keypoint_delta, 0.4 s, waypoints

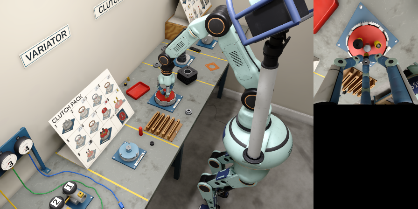R 56 1028 1122, 0 100 1, 94 1 -34, 16, tips 0 -15 147, 14 8 146, -14 8 146. Base. Camera 1111, 0 71 71, 100 0 0

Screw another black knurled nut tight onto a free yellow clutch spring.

R501500500514500495486500505t500510495i488494494m511491493 B500500500
